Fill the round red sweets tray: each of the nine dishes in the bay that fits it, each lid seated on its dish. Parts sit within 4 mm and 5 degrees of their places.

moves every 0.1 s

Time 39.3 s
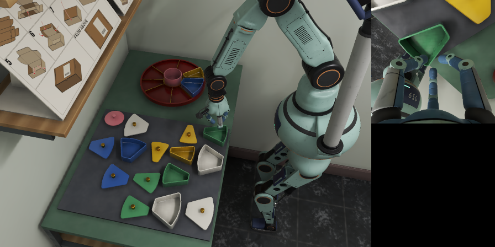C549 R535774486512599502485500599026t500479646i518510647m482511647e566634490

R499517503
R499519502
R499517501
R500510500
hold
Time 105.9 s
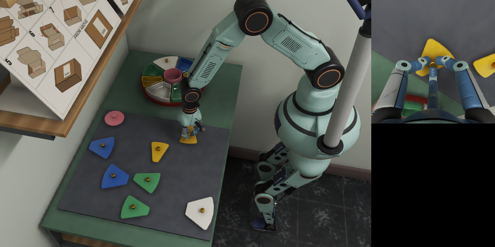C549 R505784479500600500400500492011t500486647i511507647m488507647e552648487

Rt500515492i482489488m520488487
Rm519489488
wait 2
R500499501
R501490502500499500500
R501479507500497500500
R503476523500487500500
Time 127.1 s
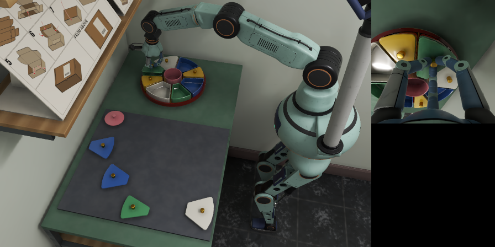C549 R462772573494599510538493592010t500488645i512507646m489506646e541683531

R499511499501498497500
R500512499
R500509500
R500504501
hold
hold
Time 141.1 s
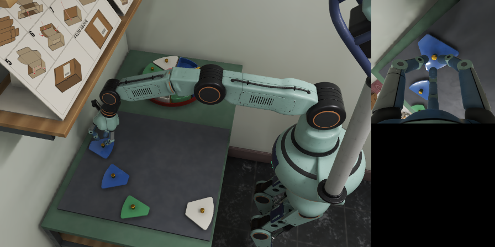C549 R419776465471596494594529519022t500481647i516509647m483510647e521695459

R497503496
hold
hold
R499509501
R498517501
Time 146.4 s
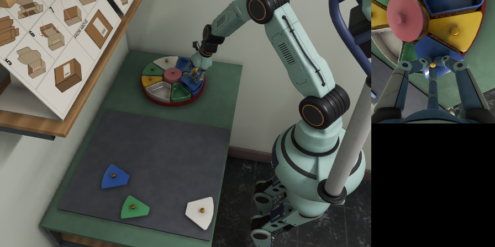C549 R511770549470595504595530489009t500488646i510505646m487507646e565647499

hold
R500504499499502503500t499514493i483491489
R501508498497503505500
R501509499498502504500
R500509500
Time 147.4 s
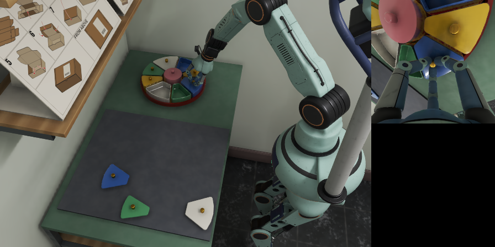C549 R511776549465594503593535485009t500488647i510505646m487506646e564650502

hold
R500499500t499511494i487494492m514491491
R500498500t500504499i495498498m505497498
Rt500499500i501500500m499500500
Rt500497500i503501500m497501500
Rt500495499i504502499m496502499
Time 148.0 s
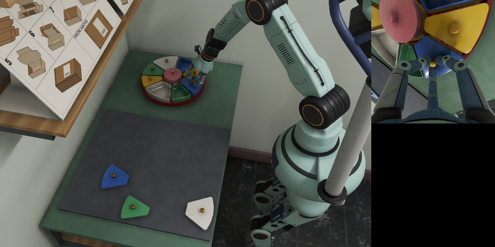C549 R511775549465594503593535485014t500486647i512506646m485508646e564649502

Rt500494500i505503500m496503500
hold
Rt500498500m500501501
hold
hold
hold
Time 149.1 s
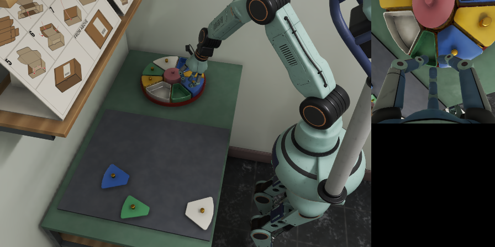C549 R503767537468595503594532507023t500481646i517509646m483510647e563643494

R465498447509471496500
R463499445509469496500
R463499445509469496500
R463500445508469497500
R463501445507469497500
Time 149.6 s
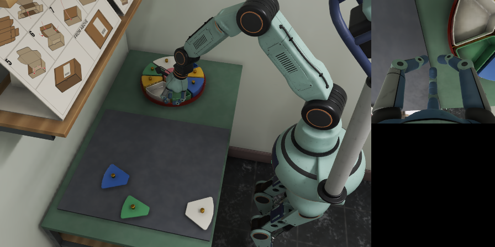C549 R484767507473596502575520563023t500481646i517509646m483510647e553642478

R463502445507469497500
R463502445507469497500
R464503445507469497500
R464504446506469497500
R464505447506469497500
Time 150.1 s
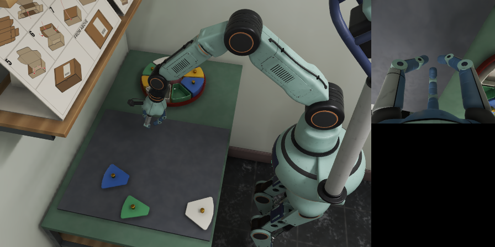C549 R464768477479598501528505596023t500481646i517509646m483510647e542649464

R463505445506468497500
R464506445505469498500
R464507445504469498500
R465507447504469498500
R465508448504469498500
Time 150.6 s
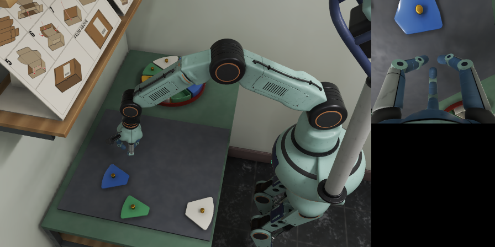C549 R445772447485599499469496595023t500481646i517509646m483510647e531663450

R467508451503471498500
R471508457503475498500
R479508469502483499500
R486508479500490500500
R493505490
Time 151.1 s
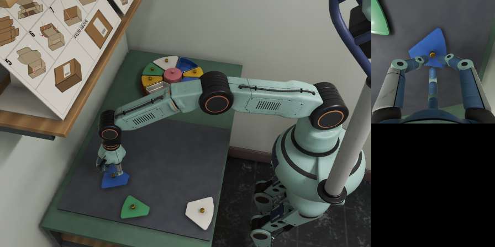C549 R434776430489599499439494579023t500481646i517509646m483510647e523685439

R498502497500499501500
hold
hold
R499508499
R499516498499500500500
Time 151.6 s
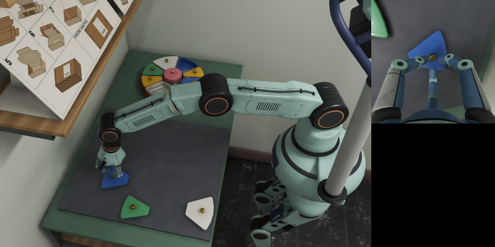C549 R433779429488599498438494579023t500481646i517509646m483510647e522686439

R499519499
R499515500
R500510500
hold
hold
Rt500505500i496498500m504498500
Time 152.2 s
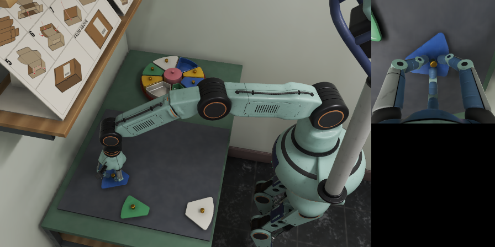C549 R433784429488599498438494579022t500481646i517509646m484509646e521691439

hold
R500502500m504498500
Rt500504500i496498500m504498500
Rt500504500i500501500m499500500
Rt500500499i499500500m500499500
Rt500505497i492496496m508495496
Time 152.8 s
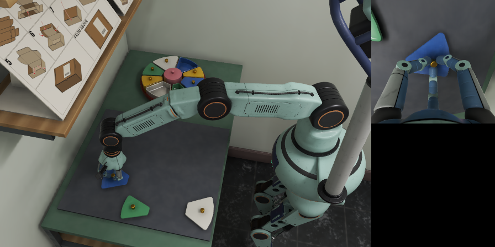C549 R433784429488599498438494579013t500487646i514508647m487508646e521691439

Rt500510494i485491491m515491491
Rt500514493i481489488m519489489
Rm517490489
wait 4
R500494502
R502482505500501500500
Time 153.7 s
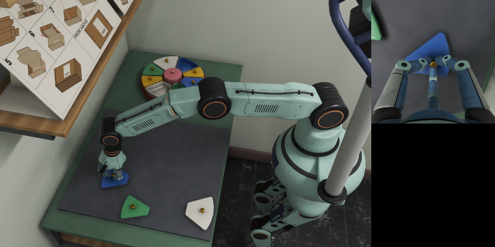C549 R433783429488599498438494579010t500488645i512506646m489507646e521690439

R507474517500505500500
R516475535500512500500
R523481549500518500500
R526485557500522500500
R527489558500522499500
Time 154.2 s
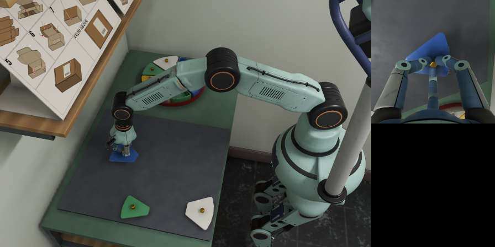C549 R443772452487599501464494593010t500488645i512506646m489507646e527670448

R528489561500523499500
R527489560500523499500
R527489561500523499500
R527490561501523499500
R527490559501523499500
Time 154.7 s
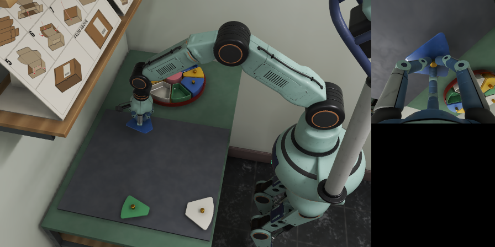C549 R458766485490599506506494600010t500488645i512506646m489507646e535658463

R528491560500523499500
R528492562500523500500
R527493561501523500500
R527493560501523499500
R527494560500523499500
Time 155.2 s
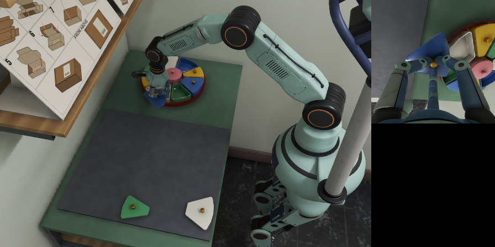C549 R471762515493599510544494590010t500488645i512506646m489507646e543654478

R528495561500523500500
R528495561501523500500
R527496560501523499500
R527497560500523499500
R528497562500523500500
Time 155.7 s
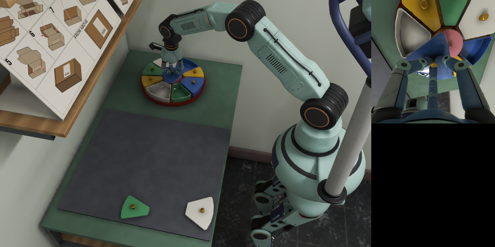C549 R488760552499599511581494559010t500488645i512506646m489507646e548658493

R528498561501523500500
R527501558501522500500
R523508552501519500500
R520518545501516500500
R514525532501511500500
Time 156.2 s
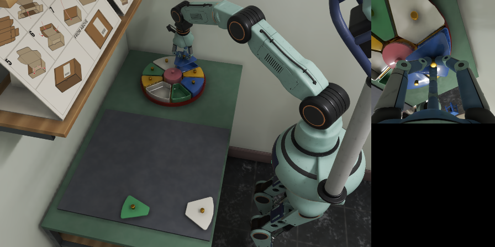C549 R500765580503599511596494527010t500488645i512506646m489507646e553673510

R508526518
R503519507501501500500
R500508501
R499501499500500500500
hold
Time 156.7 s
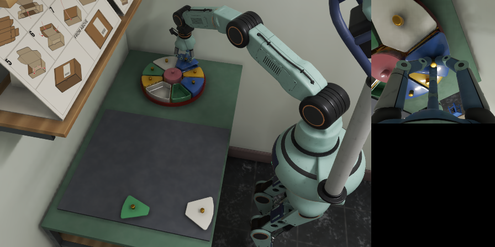C549 R501771583503599512597494524010t500488645i512506646m489507646e553681513

R500500500
hold
hold
R500504499
R500508498499500500500
R500511499
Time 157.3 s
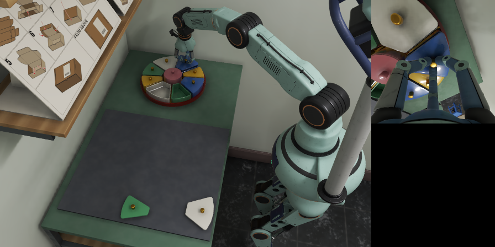C549 R502774583503599511597494524010t500488645i512506646m489507646e552682514

R501511500
R501508500
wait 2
Rt500509495i486493492m513493492
R500499500t500503499i495497498m505498498
Rt500499500i501500500m499500500
Rt500497500i503502500m497501500
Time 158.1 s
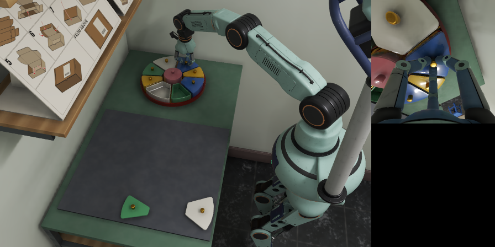C549 R502776583503599511597494524013t500486646i513507646m488507646e552683514

Rt500497500i503502500m497502500
hold
R500498500t500498500
R499488496t500498500i501501500m498501500
R497478489500499500500t500497500
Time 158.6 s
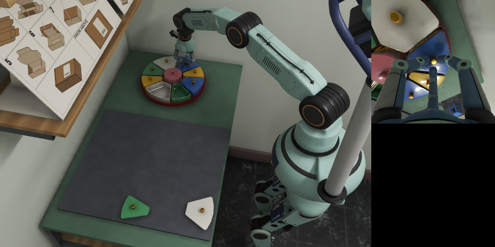C549 R501773582503599511597494524020t500483646i516509646m485509646e552681513

R492479471499497500500i501501500
R487486453499496500500
R485492441499495499500t500499501m499500501
R484496436498494499500
R483498436498494500500
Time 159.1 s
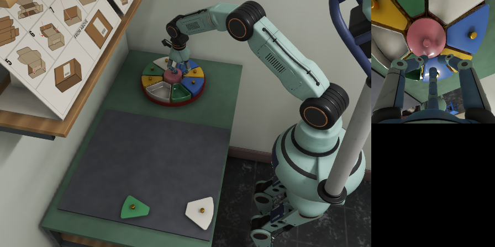C549 R494767554503599510594494533023t500480647i517509646m483510647e550663500

R482498435498494500500
R483498435498494499500
R483499435498494499500
R483499435498494500500
R483499436498494500500
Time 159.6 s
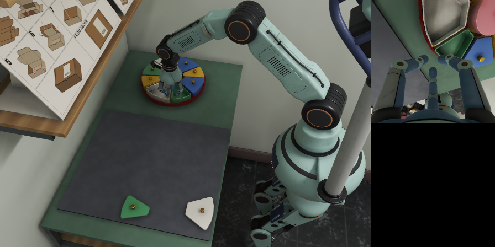C549 R486766518502600508590495544023t500480647i517510646m483510647e546652482

R483500434498494500500
R483501435498494500500
R483502435498494500500
R483502436498494500500
R483503435497494500500
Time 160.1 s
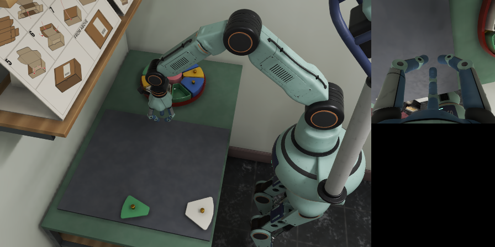C549 R477767483501600506584496554023t500480647i517510646m483510647e542649465

R483503436498494500500
R483504435498494500500
R483505435498494500500
R483505437498494500500
R484506435498494500500
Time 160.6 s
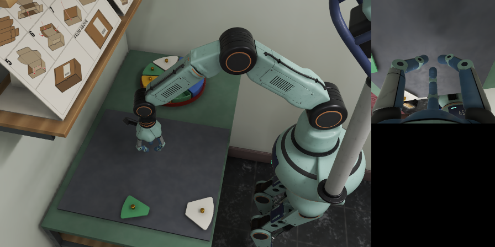C549 R468769448502600504577497563023t500480647i517510646m483510647e537653449

R483506435498494501500
R483506435498494501500
R484506436498494500500
R484507438498494501500
R484507440498494501500
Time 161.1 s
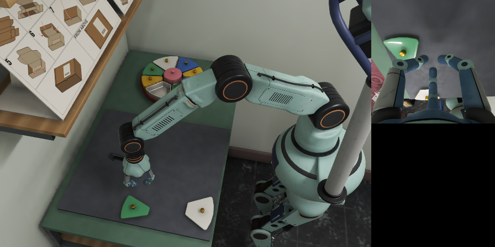C549 R459773413500600501570499572023t500480647i517510646m483510647e532664432

R486507446498495501500
R490508460499496500500
R493509473
R496506487
R499502497499500501500
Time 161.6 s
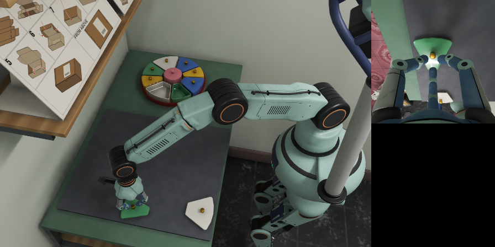C549 R455776397501600501566499575023t500480647i517510646m483510647e529675422

hold
hold
hold
hold
R498508500
R496516500500501500500
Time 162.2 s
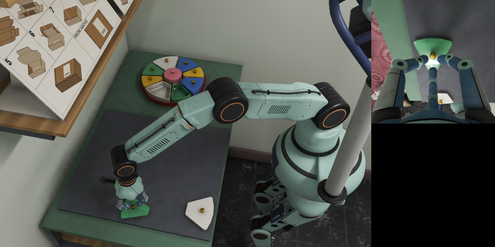C549 R455777397500600500566500575023t500480647i517510646m483510647e529676422

R497520500
R499517500
R500510500
hold
hold
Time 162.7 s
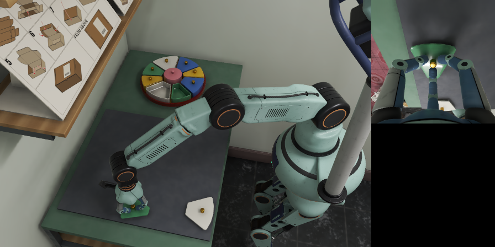C549 R454784397500600500567500574023t500480647i517510646m483509647e527681421

Rt500506500i496498500m505498500
hold
Rt500506500i496498500
Rt500506500i496498500m505497500
Rt500501500i496498500m500499500
Rt500502499i499499499m502499499
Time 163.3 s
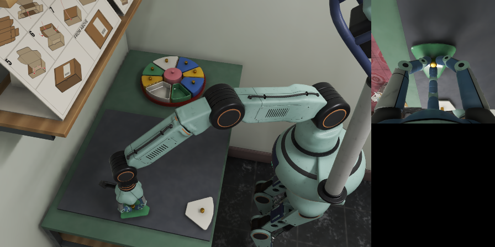C549 R454784397500600500567500574013t500487648i512507647m487508647e527681421

Rt500507496i492495495m509495495
R500502500t500513493i486492491m516491491
Rt500516491i482489488m520488487
hold
Rm518489488
hold
R500499501
R501489504
